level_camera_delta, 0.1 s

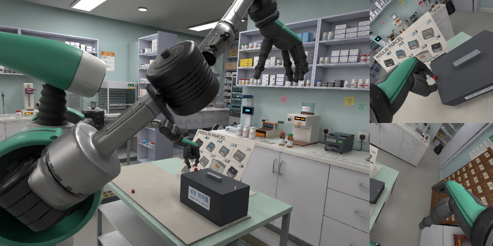R 236 -33 669, 0 100 0, 93 0 38, 96, tips 15 -12 123, 21 106 124, 4 106 125, -13 107 122, -28 104 102. L 49 350 1084, 14 99 -2, -79 10 -61, 11, tips 15 -28 125, 15 -65 126, 6 -43 74, -10 -40 66, -22 -39 60. Base. Camera 523, 1 15 99, 100 -4 0

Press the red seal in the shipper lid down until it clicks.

R501500500 L501501500500500500500t500500500i500500500m500500500r500499499l501499500 B500500500
